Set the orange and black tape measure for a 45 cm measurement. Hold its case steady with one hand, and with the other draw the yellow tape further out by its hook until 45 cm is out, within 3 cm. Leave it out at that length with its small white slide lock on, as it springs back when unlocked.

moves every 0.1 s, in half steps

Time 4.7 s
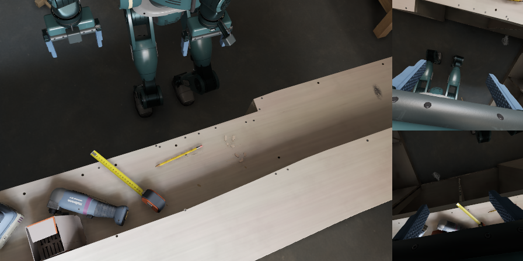C566 R451735407500600500594500535110e415711465 L537746421500600501406500466110e584704477

hold
R498500499
R494502498500506497500
R485506492497516492500
R474508488494526489500
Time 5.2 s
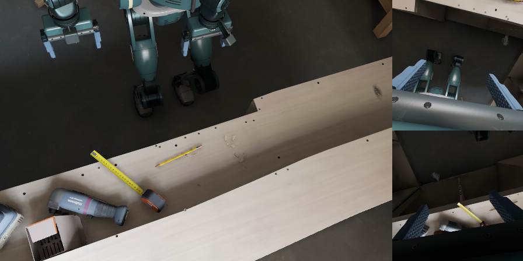C566 R449736406503600499595497530110e414713466 L537746421500600501406500466110e584704477

R463514481493534483500e476522516
R456520477493542478500e471530517
R450526472494550473500e467542516
R445534465495558469500e464552514
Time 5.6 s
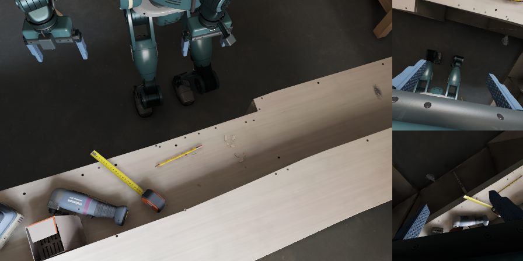C566 R440740401518598491598482500110e407720469 L537746421500600501406500466110e584704477

R442542460496564465500e463560512
R446554455500566463500e465568507
R453564448504568459500e469576502
R462574440508570454500
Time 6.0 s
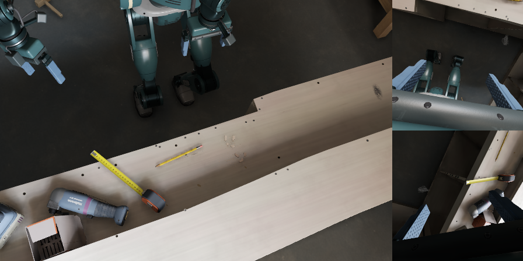C566 R428751391538590477577456454110e400735470 L537746421500600501406500466110e584704477

R477580435513568452500
R495584427518566452500e491584474
R517584420522562453500e502582459
R538584414525556453500e512574450
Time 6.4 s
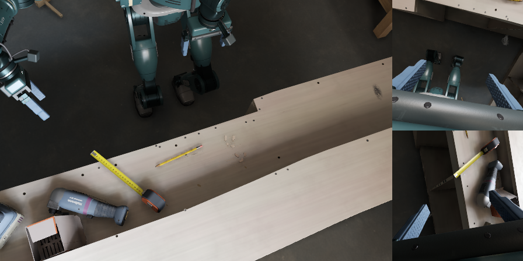C566 R427769375554576466526446420110e398753464 L537746421500600501406500466110e584704478

R557578411527552454500e521566446 Le500500500
R576566410527548457500e529556440
R596550409526544461500e537542434
R605540417526538467500e542528433
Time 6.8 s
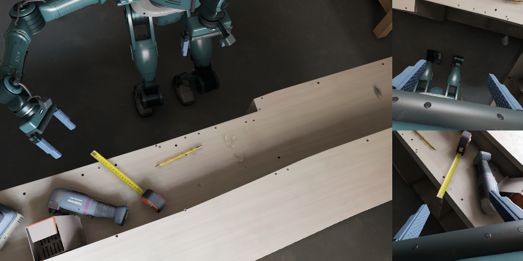C566 R443784355564565459479464409110e404766451 L537746421500600501406500466110e584704478

R611522422525532471500e550516434
R612510430521528476500e550506440
R611498438517526480500e549496447
R604488448515524483500e549490447
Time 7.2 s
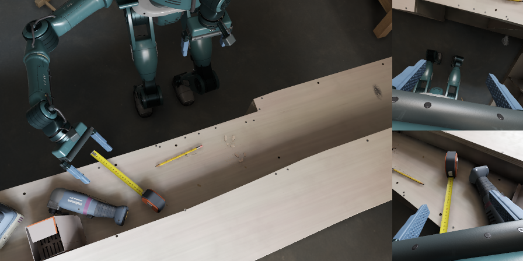C566 R468787340567560456455486412110e416767436 L537746421500600501406500466110e584704477

R592480456510520485500e544486459
R581478462508516488500e542482465
R572476470505514491500e536480471
R558476476504512493500e528480480
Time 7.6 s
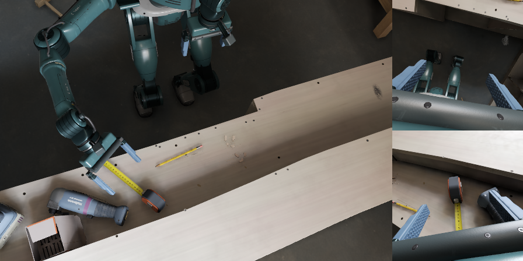C566 R487782332566557452443497418110e426763428 L537746421500600501406500466110e584704477

R544480483502508494500e524480481
R531486490501506496500
R515492495
R507496498500502500500
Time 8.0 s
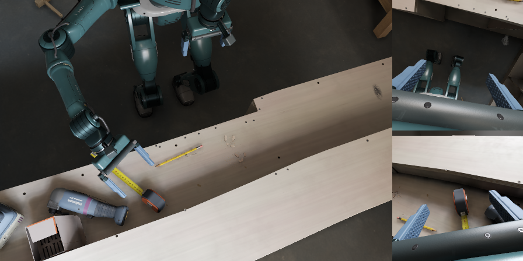C566 R495779329566556449439500421110e430761425 L537746421500600501406500466110e584704477

hold
hold
hold
R504522498500500500460
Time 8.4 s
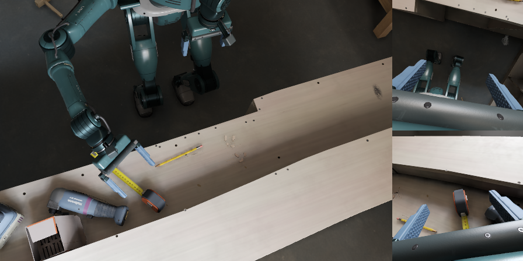C566 R495778329565556449438500421110e430760425 L537746421500600501406500466110e584704477

R510546495500500500460
R516564490500500500462
R520570486500502500500
R529572483
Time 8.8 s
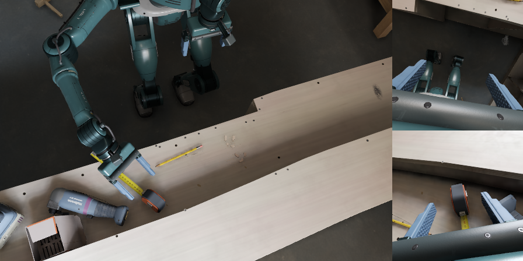C566 R498791327565556449438500422079e432765424 L537746421500600501406500466110e584704477

R533566478
R534556474
R534546474
R528532477
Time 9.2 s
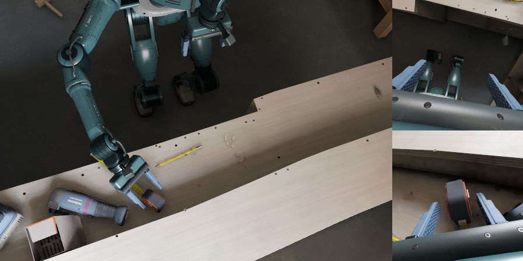C566 R506804322565556449438500422068e442771420 L537746421500600501406500466110e584704477

R521522482
R511510491
hold
hold
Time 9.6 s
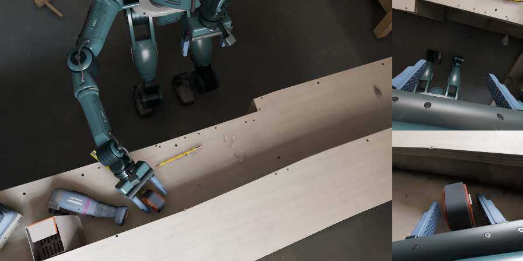C566 R509807320565556448438500422068e447773419 L537746421500600501406500466110e584704477

R500498500500500500495
hold
R500498500500500500495
hold
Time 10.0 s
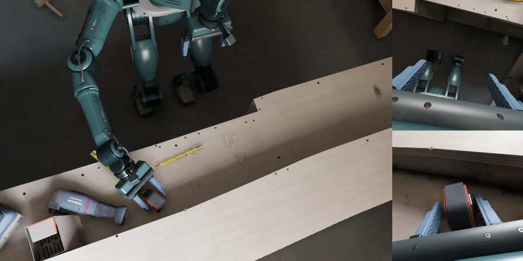C566 R509806320565556448438500422058e447772418 L537746421500600501406500466110e584704477

R498500499500500500495
hold
R500500500500500500495
hold
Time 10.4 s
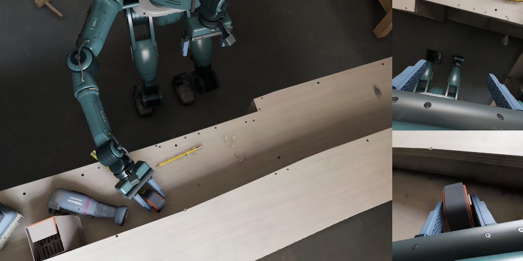C566 R509806319565556449438500422048e448772418 L537746421500600501406500466110e584704477

R500500500500500500495
hold
R500500500500500500495
hold
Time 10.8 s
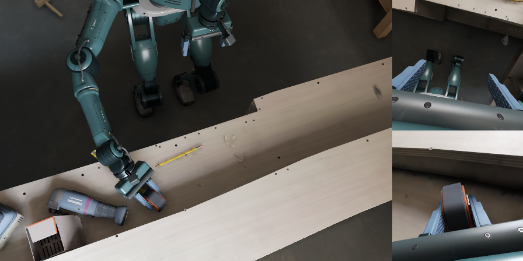C566 R508806319565556448438500422040e448772418 L537746421500600501406500466110e584704477

R500500500500500500495
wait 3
R508488507500498500500
R519474514500494500500
R540466527500490500500
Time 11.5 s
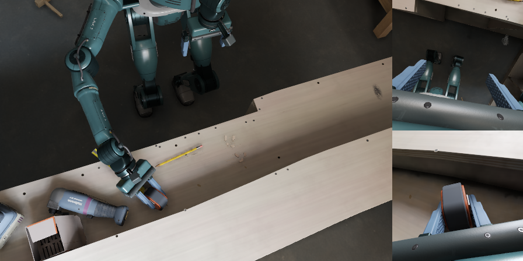C566 R510805320566556449439500421040e447771418 L537746421500600501406500466110e584704477

R557472542500484500500
R573482553500480500500
R582488559500478500500
R586494560500476500500
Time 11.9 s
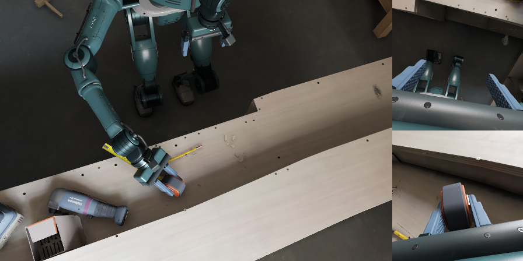C566 R525800332572556459451500413040e446770418 L537746421500600501406500466110e584704477

R585498561500474500500
R583502560501476498500
R583506560500476497500e525500493
R576514556500478500500e527502494
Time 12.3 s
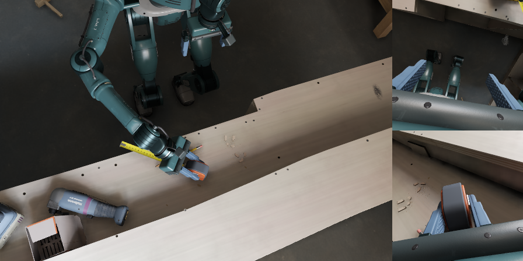C566 R544801345579556474468500405040e452771417 L537746421500600501406500466110e584704477

R563518547500482500500
R543526533500488500500
R524528518500494500500
R511518509500496500500
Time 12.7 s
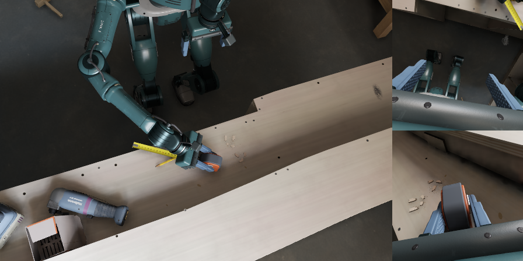C566 R554806353581556481477500403040e456774416 L537746421500600501406500466110e584704477

hold
hold
hold
R498502499500500500520
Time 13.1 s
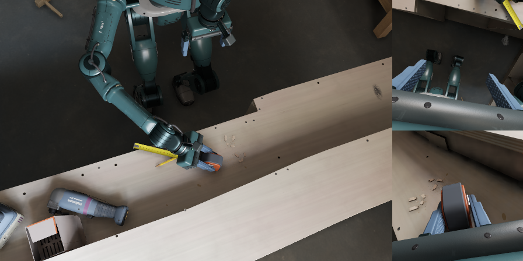C566 R554806353581556482478500402040e457774417 L537746421500600501406500466110e584704477

hold
hold
R500500500
hold
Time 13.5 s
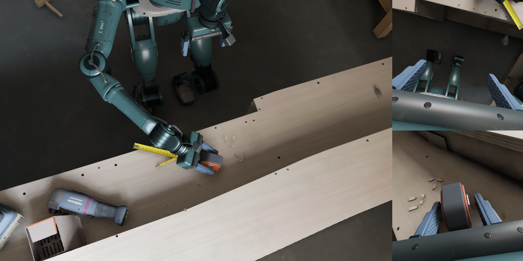C566 R554807353581556482478500402060e457774417 L537746421500600501406500466110e584704477

hold
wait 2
R483490504502502504500 L506512484493504499485
R464480508503502508500 L512528465486508498500
R444472512502500513500 L519544445477514499500
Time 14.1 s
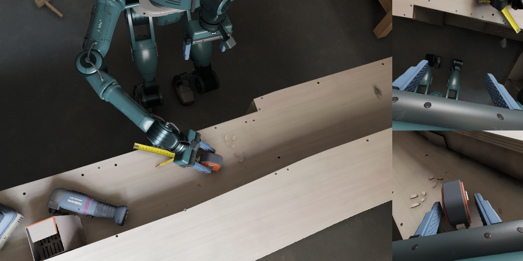C566 R550804354579559482477500403060e453772417 L538749417501600496405499469099e586705477

R428468519504498517500 L525556429472518499500
R411466523506500521500 L530564417466520499500e535516491
R399468523507500525500 L530570412462522498500
R394472527507500525500 L531574410459524498500
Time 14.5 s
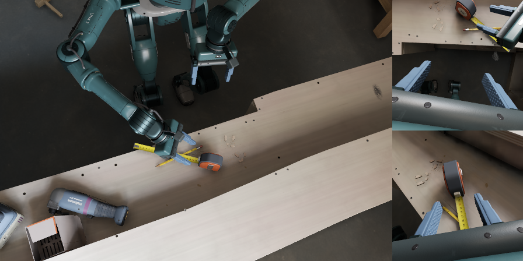C566 R531797358569571484477500403060e440763420 L544763400499596471401494484095e592709474

R391480527507500525500 L531576407459524498500
R388486527507498525500 L530576409459524498500
R390492528507498525500 L524576412459524498500
R390504528506500524500 L521580415457524497500e510542477
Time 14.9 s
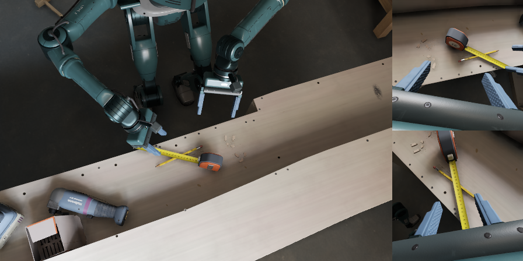C566 R507794364555583487478500403060e428758427 L550780381492583445400494505095e600718469

R391518527506500524500 L520582419460522497500e501544474
R411534523507498522500 L511574435464520498500e508554473
R437540517505498518500 L504564453472518499500e517562475
R466528508 L500538476484510500500e513544485
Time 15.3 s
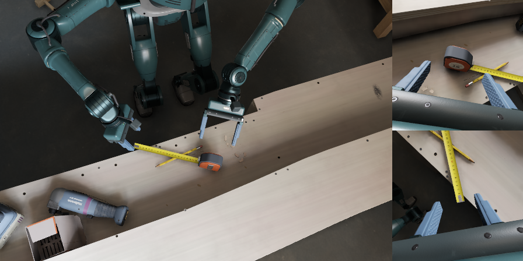C566 R488800369541591491478500402060e419758433 L553796367483566427402499521095e602729464

L499512492
R500500500502500501500
hold
hold
